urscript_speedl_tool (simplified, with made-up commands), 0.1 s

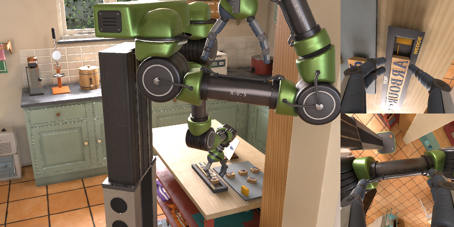R 156 157 858, 0 100 0, 96 0 -27, 126, tips 0 -75 146, 12 74 147, -12 74 147. L 222 917 1624, 3 100 3, -92 4 -39, 48, tips 0 33 145, 12 -32 146, -12 -32 146. Base. Camera 1791, 0 33 94, 100 1 0

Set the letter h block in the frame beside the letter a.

right: speedl(in_tool([0.000, 0.000, 0.000, 0.00, 0.00, 0.00]), a=5)
right: rq_move(0)
right: set_thumb([0.000, 0.000, 0.000])
right: set_index([0.000, 0.000, 0.000])
right: set_middle([0.000, 0.000, 0.000])
left: speedl(in_tool([0.071, -0.106, -0.004, 0.24, -0.08, -1.39]), a=5)
left: rq_move(151)
left: set_thumb([0.000, 0.000, 0.000])
left: set_index([0.000, 0.000, 0.000])
left: set_middle([0.000, 0.000, 0.000])
set_base([0.000, 0.000, 0.00])
